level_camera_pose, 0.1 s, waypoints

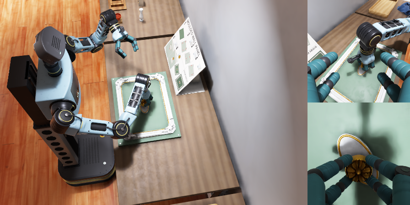R -52 1426 886, 0 100 0, 94 0 -35, 18, tips 19 -16 130, 19 18 130, -19 19 130, -19 -18 131. L -123 1138 1030, 53 53 -66, -78 0 -63, 63, tips 19 40 131, 19 -39 131, -19 -39 131, -19 39 131. Base. Camera 1486, 1 85 53, 100 -1 0
R487857471500600500594500465018t500500500i500500500m500500500r500500500 L469785507553553434422500437063t500500500i500500500m500500500r500500500 B500500500

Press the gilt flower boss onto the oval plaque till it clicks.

R487857471501600500594499466003t498513496i502477489m502476489r502525489 L469785507554553435423500436063r500501500 B499500500
